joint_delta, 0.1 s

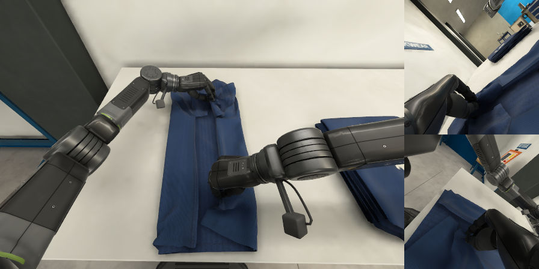R joints 112 49 -111 142 -105 38 -161, 292 -50 46, 0 5 -100, 18 98 5, 0, tips 15 41 125, 21 52 126, 2 48 126, -13 47 122, -28 49 109. L joints 74 13 -55 46 124 -60 -85, 651 -33 51, 15 -61 -78, 0 79 -61, 0, tips 16 -38 125, 21 -51 126, 7 -49 126, -12 -47 122, -28 -49 110. Torso joints 190. Base. Head 0 43. Camera 151 -1 466, 62 0 -79, 0 -100 0

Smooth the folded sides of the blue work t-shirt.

R476498491499481476472500t503532484i498481491m503491495r500501500l500500500 Lt503469485i498519491m498511494r500500500l500500500 B500500500
